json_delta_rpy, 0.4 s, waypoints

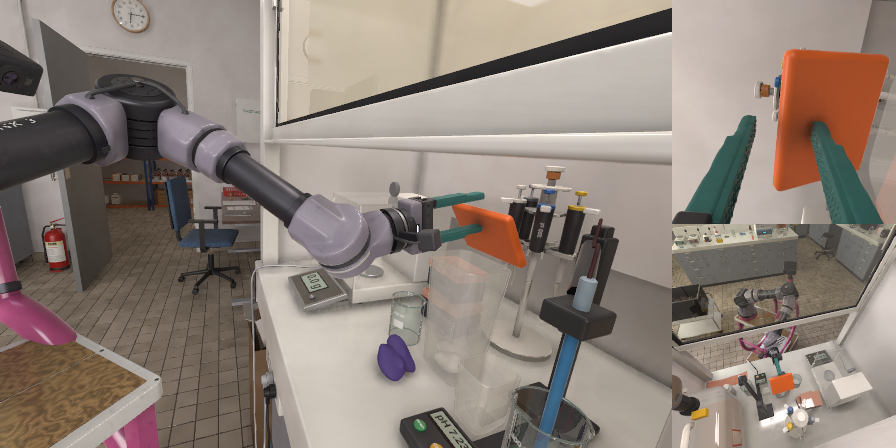R 666 527 312, 70 70 15, 11 11 -99, 45. Camera 656 -26 404, -39 89 -24, 91 42 6

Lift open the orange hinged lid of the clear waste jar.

{"arm": {"position": {"x": 10.4, "y": 10.3, "z": 24.2}, "rotation": {"roll": 3.2, "pitch": -3.0, "yaw": 0.0}}}
